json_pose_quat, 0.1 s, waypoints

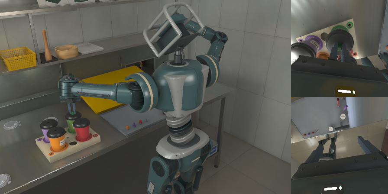R 401 -338 435, 0 0 -100, 0 -100 0, 110. L 543 352 163, 0 0 -100, -49 -87 -1, 13. Base. Camera -814 840 902, 72 -55 -43, -61 -79 -2
{"right": {"position": [0.401, -0.338, 0.435], "rotation": [0.000, -1.000, 0.000, 0.000], "gripper": 0.110}, "left": {"position": [0.543, 0.352, 0.163], "rotation": [0.002, -0.967, 0.253, -0.001], "gripper": 0.013}, "base": [0.000, 0.000, 0.000]}

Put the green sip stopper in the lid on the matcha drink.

{"right": {"position": [0.401, -0.337, 0.434]}, "left": {"position": [0.543, 0.352, 0.160], "rotation": [0.002, -0.967, 0.253, 0.001], "gripper": 0.024}, "base": [0.000, 0.000, -0.001]}
